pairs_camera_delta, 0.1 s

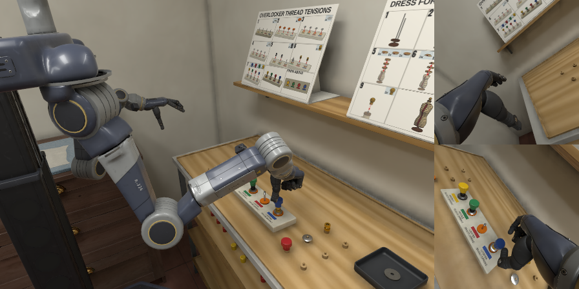R 185 148 832, 3 88 47, 56 -41 72, 22, tips 16 21 106, 17 73 107, 6 44 75, -10 41 66, -21 39 59. L -198 -115 1249, 52 67 53, -74 67 -11, 96, tips 15 12 123, 21 -106 124, 4 -106 125, -13 -107 122, -28 -104 102. Base. Camera 589, -8 -91 -41

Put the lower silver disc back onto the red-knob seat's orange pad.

R: position x=+21 y=+22 z=-30 rotation rx=-0.1 ry=+0.0 rz=+0.0 grip=+1 thumb thumb_x=+0 thumb_y=+0 thumb_z=+0 index index_x=+0 index_y=+0 index_z=+0 middle middle_x=+0 middle_y=+0 middle_z=+0 ring ring_x=+0 ring_y=+0 ring_z=-1 little little_x=+0 little_y=+0 little_z=+0 | L: position x=+0 y=+0 z=+0
